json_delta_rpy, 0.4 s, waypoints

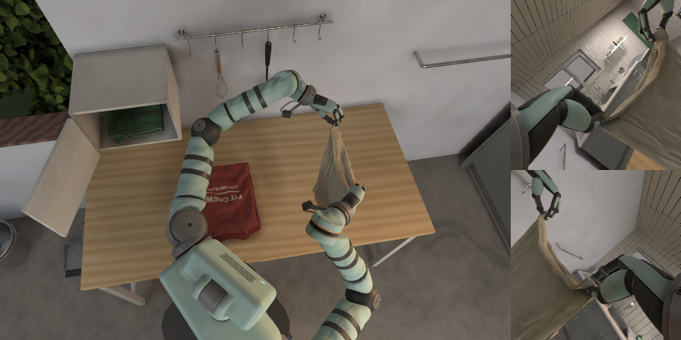R 466 13 1412, 53 4 -85, 84 7 53, 0, tips 13 35 103, 19 45 105, 7 44 104. L 592 232 1412, 26 -43 -87, -46 73 -50, 0, tips 12 -36 103, 17 -46 106, 4 -43 104. Base. Camera -10 -124 2335, 29 36 -89, 79 -62 0

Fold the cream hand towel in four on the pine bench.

{"right": {"position": {"x": 0.0, "y": -0.1, "z": 0.1}, "rotation": {"roll": 0.0, "pitch": 0.0, "yaw": -0.1}, "thumb": {"thumb_x": 4.9, "thumb_y": 31.1, "thumb_z": -18.9}, "index": {"index_x": -3.7, "index_y": -22.8, "index_z": -13.0}, "middle": {"middle_x": -2.5, "middle_y": -10.2, "middle_z": -6.1}}, "left": {"position": {"x": 0.0, "y": 0.0, "z": 0.1}, "thumb": {"thumb_x": 2.5, "thumb_y": -13.9, "thumb_z": -6.2}, "index": {"index_x": -0.7, "index_y": 13.4, "index_z": -5.6}, "middle": {"middle_x": 0.5, "middle_y": 3.4, "middle_z": -1.6}}, "base": {"forward": 0.2, "left": 0.0, "turn_left": 0.0}}
